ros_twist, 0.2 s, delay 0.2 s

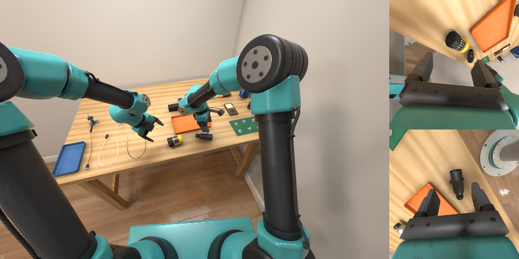R 579 -107 114, -11 -30 -95, -95 30 1, 68. L 524 160 148, 17 -43 -89, 74 -54 40, 82. Camera 48 -5 698, 65 -4 -76, -7 -100 0

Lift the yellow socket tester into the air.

right_twist: {linear: {x: 0.000, y: 0.000, z: 0.000}, angular: {x: 0.00, y: 0.00, z: 0.00}}
right_gripper: {position: 0.068}
left_twist: {linear: {x: 0.005, y: -0.043, z: -0.090}, angular: {x: -0.37, y: 0.72, z: 1.27}}
left_gripper: {position: 0.082}
